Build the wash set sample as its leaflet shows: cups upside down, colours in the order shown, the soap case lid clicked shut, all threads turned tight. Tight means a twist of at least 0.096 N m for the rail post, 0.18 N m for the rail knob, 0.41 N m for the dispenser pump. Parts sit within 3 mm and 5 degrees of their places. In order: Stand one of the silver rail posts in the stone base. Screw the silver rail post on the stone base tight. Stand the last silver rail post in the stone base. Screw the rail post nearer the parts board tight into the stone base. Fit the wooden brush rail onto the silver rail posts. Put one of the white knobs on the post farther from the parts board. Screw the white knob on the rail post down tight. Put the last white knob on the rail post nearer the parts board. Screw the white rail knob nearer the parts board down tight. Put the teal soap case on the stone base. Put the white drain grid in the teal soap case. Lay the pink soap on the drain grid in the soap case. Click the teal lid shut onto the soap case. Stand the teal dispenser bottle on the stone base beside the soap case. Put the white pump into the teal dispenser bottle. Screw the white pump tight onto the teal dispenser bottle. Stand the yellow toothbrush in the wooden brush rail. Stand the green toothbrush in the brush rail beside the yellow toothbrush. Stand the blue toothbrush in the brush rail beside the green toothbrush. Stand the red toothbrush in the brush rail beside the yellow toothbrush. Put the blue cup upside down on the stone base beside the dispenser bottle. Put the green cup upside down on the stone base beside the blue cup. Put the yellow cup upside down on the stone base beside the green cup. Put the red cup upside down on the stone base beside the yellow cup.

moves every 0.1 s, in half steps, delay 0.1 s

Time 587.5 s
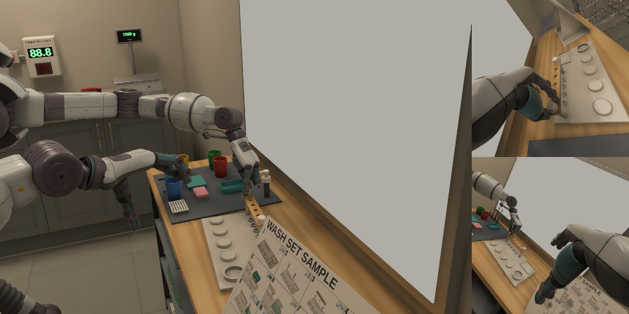C521 R450606463535588532566453559119t521486652i530630654m506630655e325582361 L496667593501600499444501583000t503457653i541428655m509445587e385604669

Lt515509500i486491500
Lt514507500i486494500
Lt509499499i491502499
Lt505489498i497511497
Lt503482497i501517496
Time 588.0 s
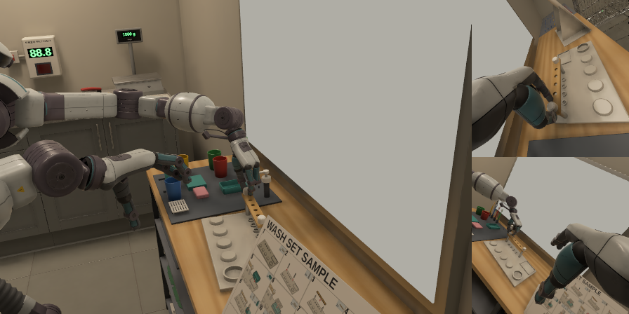C521 R450606463535588532566453559119t521486652i530630654m506630655e325582361 L496667593501600499444501583014t520466653i524419655m509445587e385604669

Lt499483496i503517495
hold
Lt498483495i504517495
Li504517495
Lt499482496i505518495
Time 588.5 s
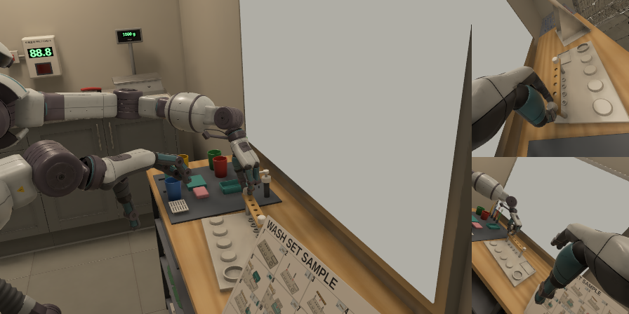C521 R450606463535588532566453559119t521486652i530630654m506630655e325582361 L496667593501600499444501583008t518462653i525423655m509445587e385604669

Lt499480496
Lt500480497i503519495
Lt502480497
Lt504481497i499518494
Lt497497500i503503499
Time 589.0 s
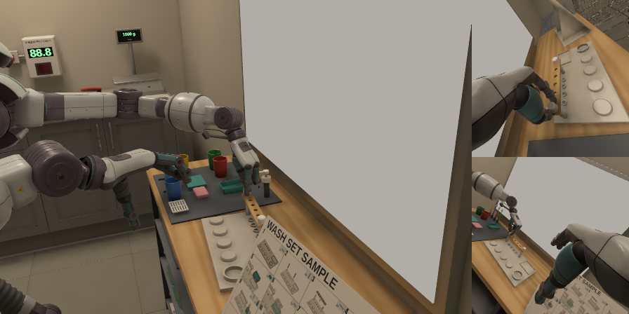C521 R450606463535588532566453559119t521486652i530630654m506630655e325582361 L496667593501600499444501583001t508457653i535427655m509445587e385604669

Lt496500500i505500500
Lt496502500i505499500
Lt499504500i501497500
Lt506508500i494493500
Lt513509500i487491500
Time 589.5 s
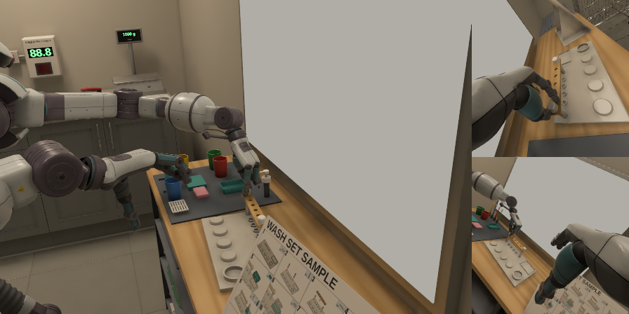C521 R450606463535588532566453559119t521486652i530630654m506630655e325582361 L496667593501600499444501583001t503458653i541427655m509445587e385604669

L500500500t516508500i485492500
Lt511502499i489498499
Lt506493498i495508498
Lt503485497i500516497
Lt503483496i502517496
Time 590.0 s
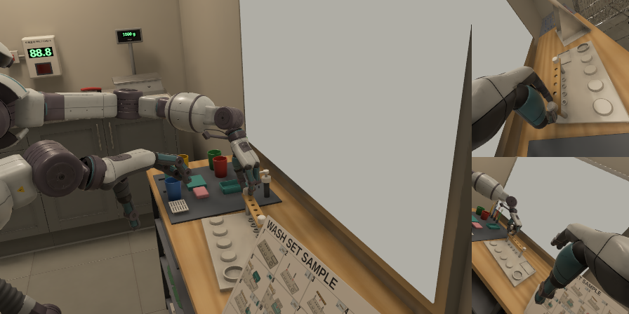C521 R450606463535588532566453559119t521486652i530630654m506630655e325582361 L496667593501600499444501583012t520464652i524421654m509445587e385604669

Lt499484496i503517495
Lt498484496i504517495
Lt498483496i505517495
Lt498482496i505517495
Lt499481496i504518494
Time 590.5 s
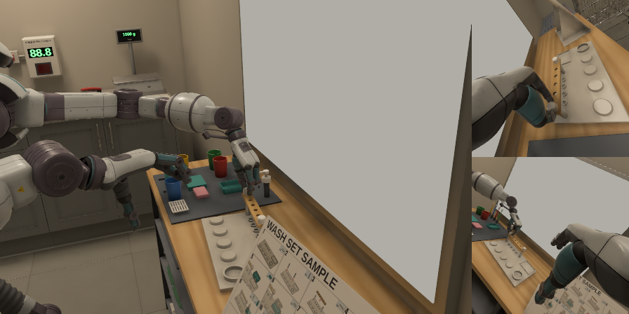C521 R450606463535588532566453559119t521486652i530630654m506630655e325582361 L496667593501600499444501583008t517462652i526423655m509445587e385604669

Lt500480497i503518495
Lt502480497i501519495
Lt504481497i500518495
Lt505482497i498518494
Lt496499500i503502499
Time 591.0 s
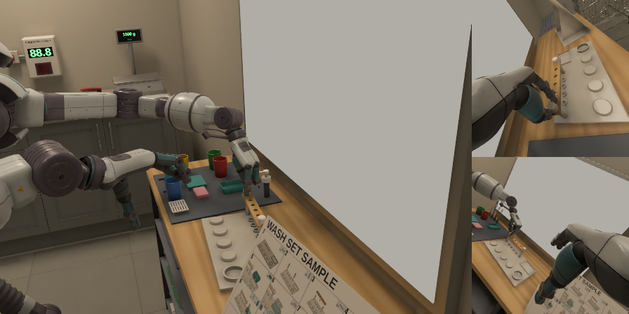C521 R450606463535588532566453559119t521486652i530630654m506630655e325582361 L496667593501600499444501583000t508457653i536428655m509445587e385604669

Lt495502500i504499500
Lt497503500i503497500
Lt503507500i497494500
Lt510509500i490491500
Lt515509500i485491500
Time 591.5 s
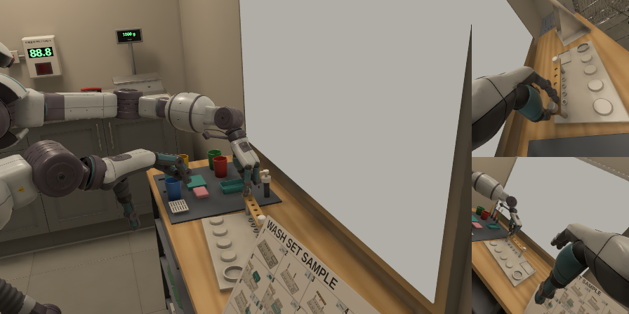C521 R450606463535588532566453559119t521486652i530630654m506630655e325582361 L496667594501600499444501583003t504458653i540426655m509445587e385604669

Lt513505500i487496500
Lt509497499i493504499
Lt505488497i499513497
Lt503482496i501517496
Lt499483496i502517495
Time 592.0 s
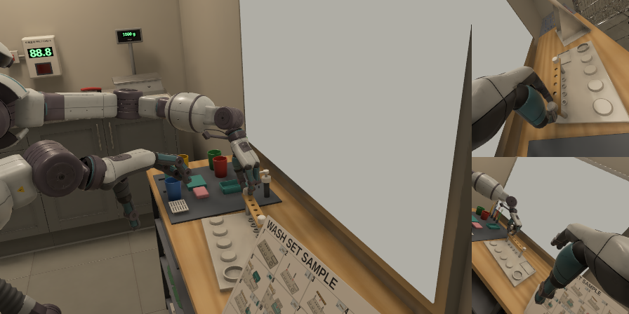C521 R450606463535588532566453559119t521486652i530630654m506630655e325582361 L496667593501600499444501583010t521464652i524422654m509445587e385604669

Lt498484496i503517495
Lt498483496i504517495
Lt498482496i505517495
Lt499481496i505518495
Lt499480496i504518494
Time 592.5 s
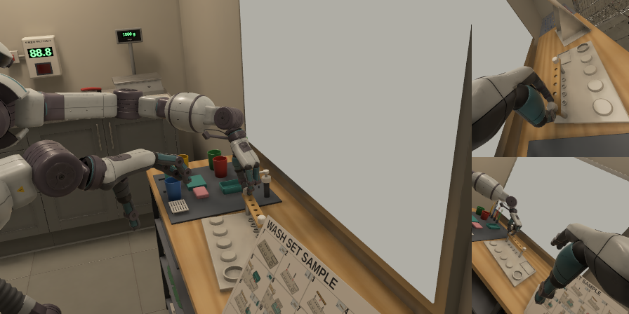C521 R450606463535588532566453559119t521486652i530630654m506630655e325582361 L496667593501600499444501583008t516462653i527423655m509445587e385604669

Lt500480496i502519494
Lt502480497i500519495
Lt504481497i499519495
Lt497498500i503503500
Lt495501500i504500499
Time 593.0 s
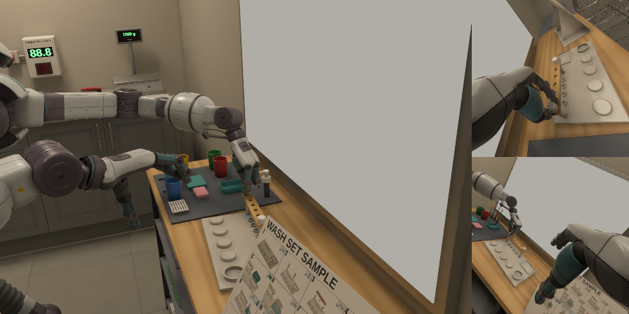C521 R450606463535588532566453559119t521486652i530630654m506630655e325582361 L496667593501600499444501583000t507456653i537429655m509445587e385604669

Lt496502500i504498499
Lt500504500i500495500
Lt508508500i493492500
Lt514510500i486491500
Lt515508500i485493500
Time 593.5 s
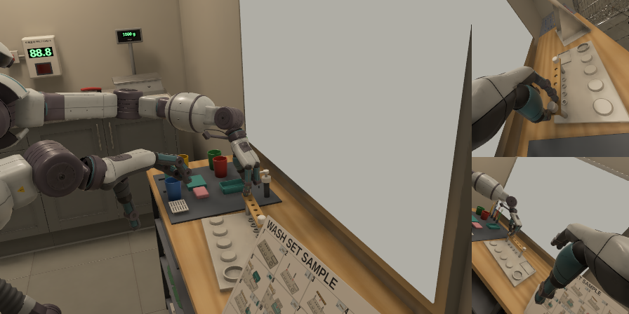C521 R450606463535588532566453559119t521486652i530630654m506630655e325582361 L496667594501600499444501583005t506460653i539424655m509445587e385604669

Lt510501499i490500499
Lt506491498i497510498
Lt503483497i501517497
Lt499483496i502518496
Li503517495
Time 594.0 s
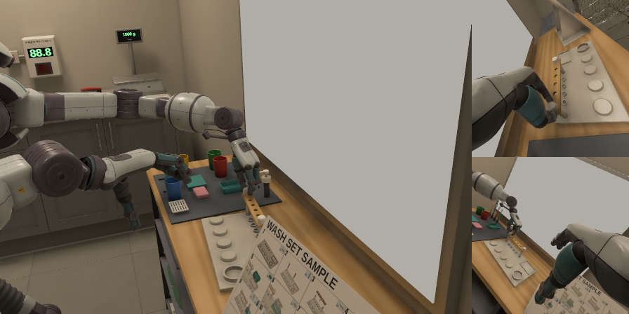C521 R450606463535588532566453559119t521486652i530630654m506630655e325582361 L496667593501600499444501583009t521463652i524422654m509445587e385604669

Lt499483496
Lt499482496i505517495
Lt499481496
Lt499480496i504518495
Lt500480496i503519494
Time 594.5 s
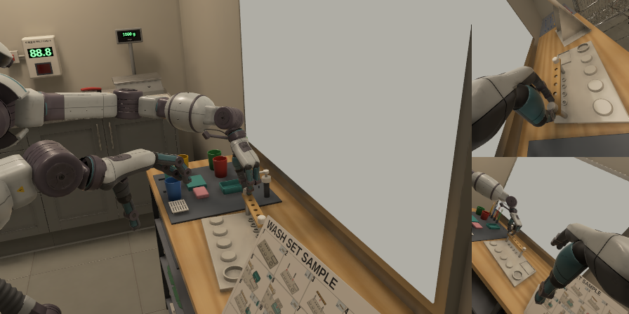C521 R450606463535588532566453559119t521486652i530630654m506630655e325582361 L496667593501600499444501583007t515461653i529424655m509445587e385604669

Lt502480496
Lt504480497i500519494
Lt497497500i503504500
Lt496499500i504501500
Lt495502500i503498500
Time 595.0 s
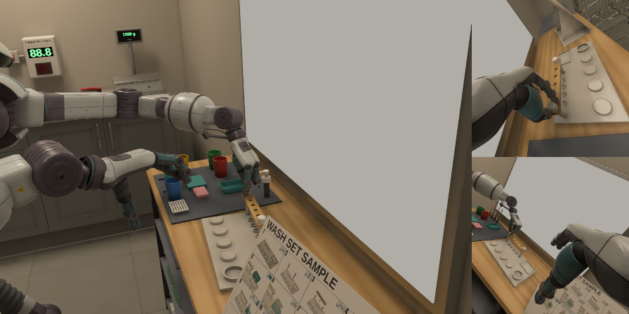C521 R450606463535588532566453559119t521486652i530630654m506630655e325582361 L496667593501600499444501583000t507456653i538429655m509445587e385604669

Lt498503500i501497500
Lt504507500i495493500
Lt512509500i489491500
Lt516508500i486492500
Lt513504499i489497499
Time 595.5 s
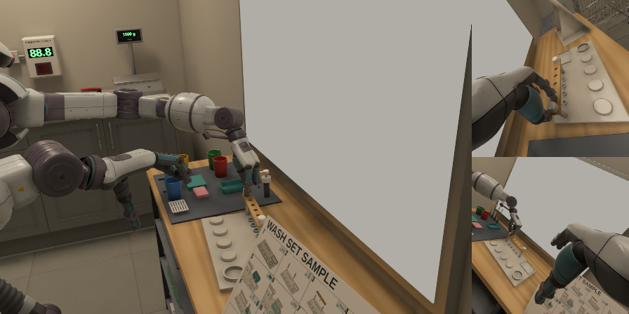C521 R450606463535588532566453559119t521486652i530630654m506630655e325582361 L496667594501600499444501583009t508462653i535422655m509445587e385604669

Lt507495498i494506498
Lt504486497i499515497
Lt502482496i501518496
Lt499484497i503517496
Lt498484496
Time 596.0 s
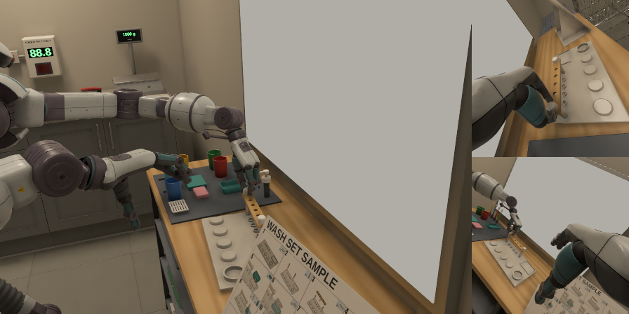C521 R450606463535588532566453559119t521486652i530630654m506630655e325582361 L496667593501600499444501583009t521463652i524422654m509445587e385604669

Lt498483496i504517495
Lt498482496i504517495
Lt499481496i505518494
Lt500480496
Lt501480496i502519494
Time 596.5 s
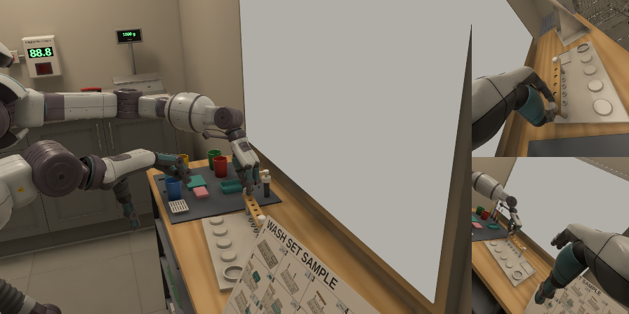C521 R450606463535588532566453559119t521486652i530630654m506630655e325582361 L496667593501600499444501583006t514461653i530424655m509445587e385604669

Lt502480497
Li498519495
Lt497498500i503502500
Lt496502500i505499500
Li503497499
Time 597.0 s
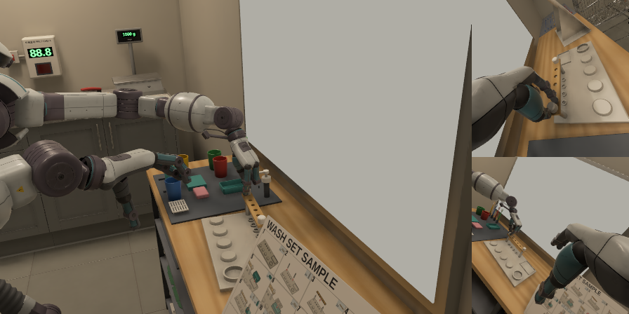C521 R450606463535588532566453559119t521486652i530630654m506630655e325582361 L496667593501600499444501583000t506455653i538430655m509445587e385604669

Lt501506500i498495500
Lt508509500i491492500
Lt515510500i486491500
Lt515507500i487494500
Lt510499499i492502499
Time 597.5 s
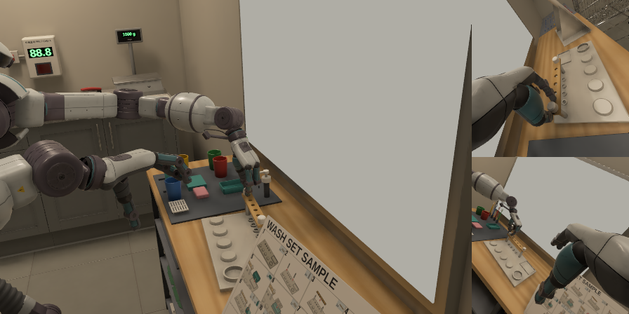C521 R450606463535588532566453559119t521486652i530630654m506630655e325582361 L496667594501600499444501583011t512464653i532421655m509445587e385604669

Lt505489498i498511498
Lt503482496i501517496
Lt498483496i502517496
hold
Lt498483496i504517495
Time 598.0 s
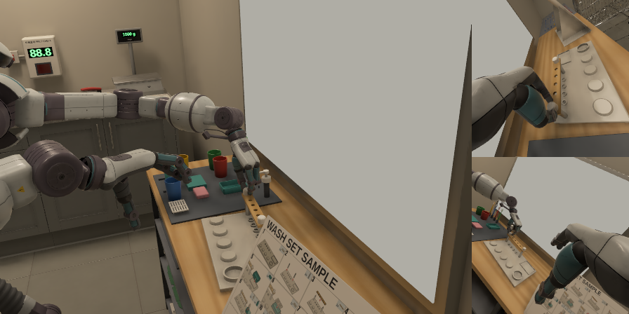C521 R450606463535588532566453559119t521486652i530630654m506630655e325582361 L496667593501600499444501583009t520463652i524422654m509445587e385604669

Lt498482496
Lt498481496i505518495
Lt499480496i504518494
Lt500480496i503519494
Lt502480497i501519495
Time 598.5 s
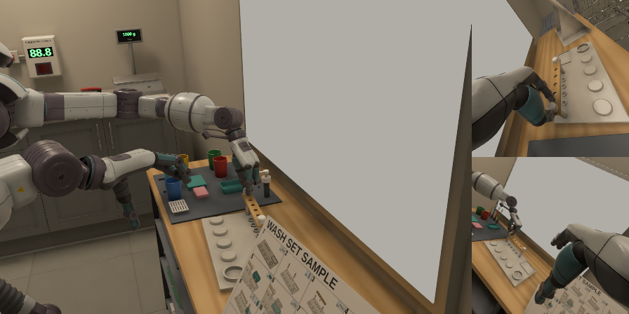C521 R450606463535588532566453559119t521486652i530630654m506630655e325582361 L496667593501600499444501583005t513460653i531425655m509445587e385604669

Lt504481497i499518495
Lt497497500i503503500
Lt496500500i503500500
Lt496502500i504498500
Lt499504500i501496499
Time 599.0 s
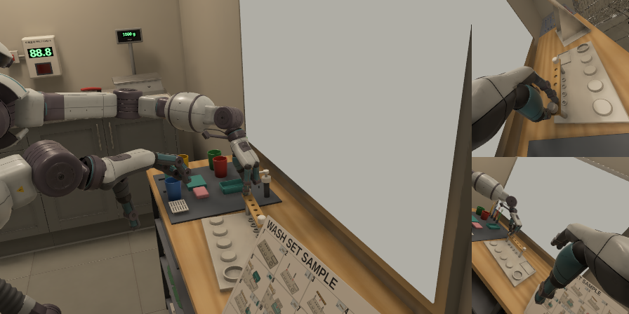C521 R450606463535588532566453559119t521486652i530630654m506630655e325582361 L496667593501600499444501583000t505456653i539429655m509445587e385604669

L500502500t506508500i495493499
Lt513510500i488491500
Lt516508500i485493500
Lt512502500i489498500
Lt506493499i495507499
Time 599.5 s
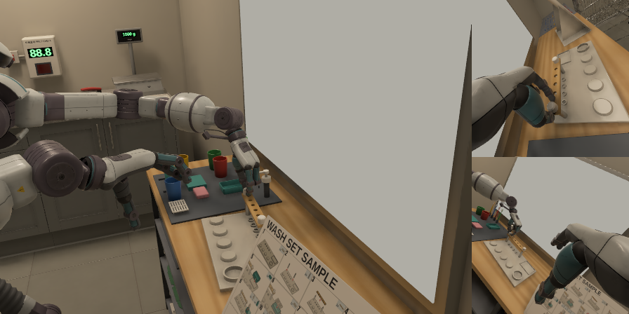C521 R450606463535588532566453559119t521486652i530630654m506630655e325582361 L496667593501600499444501583013t515466653i529419655m509445587e385605669

Lt503484497i500515497
Lt503482496i502517496
Lt499484495i503517495
Lt498484496
Lt497483496i504517495
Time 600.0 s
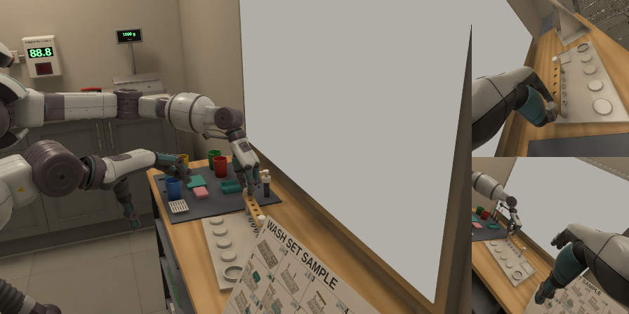C521 R450606463535588532566453559119t521486652i530630654m506630655e325582361 L496667593501600499444501583009t521463653i524422655m509445587e385605669

Lt498482496i505518495
Lt498481496
Lt500480496i503519494
Lt501480496i501519494
Lt503480497
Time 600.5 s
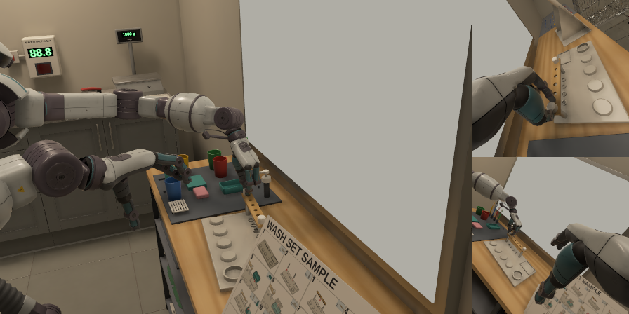C521 R450606463535588532566453559119t521486652i530630654m506630655e325582361 L496667593501600499444501583005t512460653i532425655m509445587e385605669

Lt505481497i497518495
Lt496499500i503501500
Lt495501500i505499500
Lt497503500i504497500
Lt503506500i498494500
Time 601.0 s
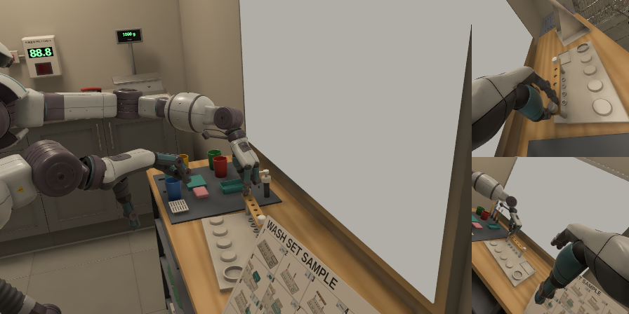C521 R450606463535588532566453559119t521486652i530630654m506630655e325582361 L496667593501600499444501583000t504456653i539428655m509445587e385604669

Lt510509500i490492500
Lt515509500i485492500
Lt513505500i487496500
Lt509497499i493504499
Lt505488497i499513497
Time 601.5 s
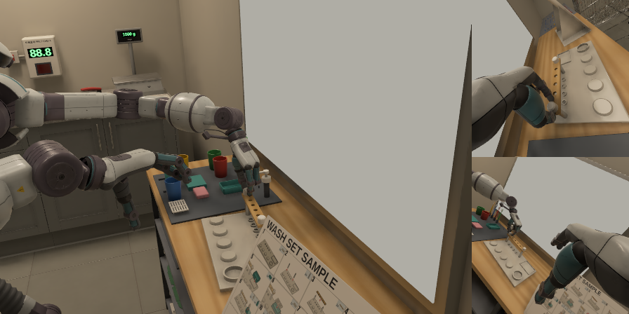C521 R450606463535588532566453559119t521486652i530630654m506630655e325582361 L496667593501600499444501583014t518466653i526419655m509445587e385605669

Lt503483496i501517496
Lt499483496i503517495
hold
Lt498483496i504517495
Lt498482496i504517495
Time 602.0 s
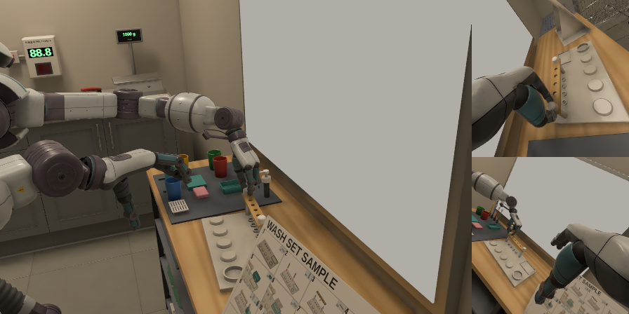C521 R450606463535588532566453559119t521486652i530630654m506630655e325582361 L496667593501600499444501583009t519463653i525423655m509445587e385605669

Lt498481496i504518494
Lt500480496i504518494
L502500501t501480496i502519494
Lt503480497i501519495
hold
